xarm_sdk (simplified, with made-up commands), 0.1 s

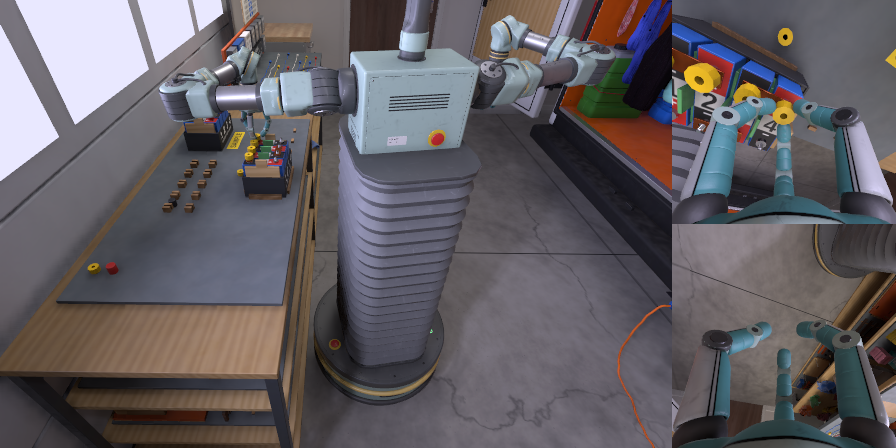R 328 -421 232, 0 0 -100, 33 94 0, 34, tips 0 -25 146, 22 12 147, -22 12 147. L 341 416 163, 0 0 -100, 68 74 0, 26, tips 0 21 147, 19 -9 146, -18 -11 147. Base. Camera -864 331 729, 76 -13 -64, -16 -99 1
right.set_servo_cartesian([328.3, -420.9, 232.1, -180.0, -0.1, 160.7])
right.set_gripper_position(204)
right.move_thumb(0.0, -25.2, 146.4)
right.move_index(21.8, 12.5, 146.8)
right.move_middle(-21.5, 12.4, 146.9)
left.set_servo_cartesian([340.9, 416.2, 163.4, 179.9, 0.0, 137.4])
left.set_gripper_position(153)
left.move_thumb(0.0, 20.9, 146.6)
left.move_index(18.6, -8.7, 146.4)
left.move_middle(-18.1, -10.7, 146.9)
base.move(0.0, 0.0, 0.0)

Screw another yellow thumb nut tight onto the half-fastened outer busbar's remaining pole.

right.set_servo_cartesian([328.3, -420.7, 232.1, -180.0, -0.1, 160.7])
right.set_gripper_position(207)
right.move_thumb(0.0, -24.9, 146.4)
right.move_index(22.2, 13.1, 146.8)
right.move_middle(-22.2, 12.9, 147.0)
left.set_servo_cartesian([340.6, 415.5, 161.6, 180.0, -0.1, 138.6])
left.set_gripper_position(157)
left.move_thumb(0.0, 20.7, 146.5)
left.move_index(18.1, -10.3, 146.7)
left.move_middle(-17.5, -10.5, 146.7)
